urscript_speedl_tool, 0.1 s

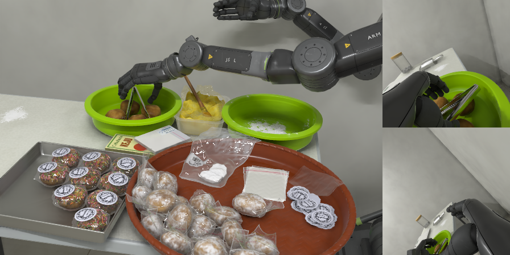R 136 378 1489, -58 6 -81, -81 -7 58, 96, tips 15 -12 123, 21 106 124, 4 106 125, -13 107 122, -28 104 102. L -132 557 1249, -30 92 26, 94 32 -5, 56, tips 15 -11 125, 21 -82 126, 4 -82 125, -12 -83 122, -28 -85 109. Camera 631, 1 46 89, 100 -3 0

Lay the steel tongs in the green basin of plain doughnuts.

speedl(in_tool([0.000, 0.000, 0.000, 0.00, 0.00, 0.00]), a=5) # right
rq_move(0) # right
set_thumb([0.000, 0.000, 0.000]) # right
set_index([0.000, 0.000, 0.000]) # right
set_middle([0.000, 0.000, 0.000]) # right
set_ring([0.000, 0.000, 0.000]) # right
set_little([0.000, 0.000, 0.000]) # right
speedl(in_tool([0.023, -0.014, -0.140, 0.00, 0.00, 0.00]), a=5) # left
rq_move(106) # left
set_thumb([0.000, 0.000, 0.000]) # left
set_index([0.000, 0.000, 0.000]) # left
set_middle([0.000, 0.000, 0.000]) # left
set_ring([0.000, 0.000, 0.000]) # left
set_little([0.000, 0.000, 0.000]) # left
